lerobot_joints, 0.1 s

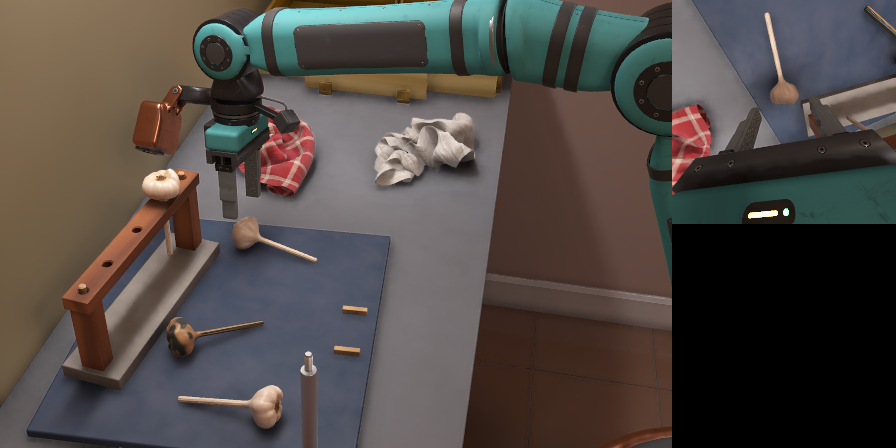R joints -11 15 87 9 82 -5, 775 171 87, -10 14 -99, -24 96 16, 68. Camera 75 994 822, 44 -68 -59, -83 -55 0
{"j1.pos": -10.8, "j2.pos": 15.4, "j3.pos": 86.6, "j4.pos": 8.9, "j5.pos": 82.3, "j6.pos": -5.1, "grip.pos": 62}

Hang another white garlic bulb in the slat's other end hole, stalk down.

{"j1.pos": -11.0, "j2.pos": 15.5, "j3.pos": 87.6, "j4.pos": 8.9, "j5.pos": 81.3, "j6.pos": -5.1, "grip.pos": 59}
